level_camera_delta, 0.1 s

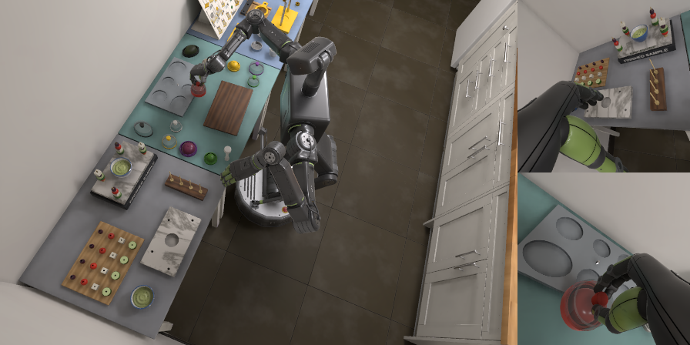R -134 1473 1159, 2 100 -1, -90 2 44, 13, tips 15 34 124, 25 62 125, 6 61 125, -10 43 56, -22 42 51. L 73 1206 531, 0 100 1, 98 0 17, 96, tips 15 12 123, 21 -106 124, 4 -106 125, -13 -107 122, -28 -104 102. Base. Camera 1593, 11 91 41, 99 -12 0

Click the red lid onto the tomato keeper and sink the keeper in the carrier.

R488496554500496500487t502520493i498490497m500489496r500500500l500500500 L500500500500500500500 B500500500
